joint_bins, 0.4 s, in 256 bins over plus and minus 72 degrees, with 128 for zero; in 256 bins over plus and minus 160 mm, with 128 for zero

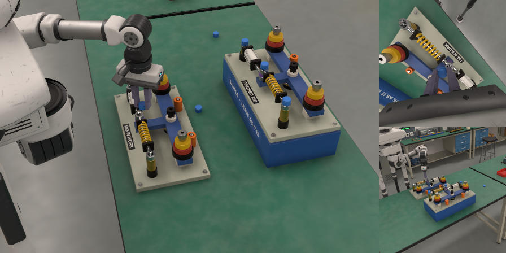R joints -94 96 74 136 74 97 93, 529 133 946, 0 -1 -100, -68 73 -1, 21. Torso joints 590. Base. Camera 118 -864 1837, 36 65 -67, 87 -49 -1

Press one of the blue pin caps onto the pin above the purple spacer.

123 125 132 129 133 127 130 1 128 128 128 128
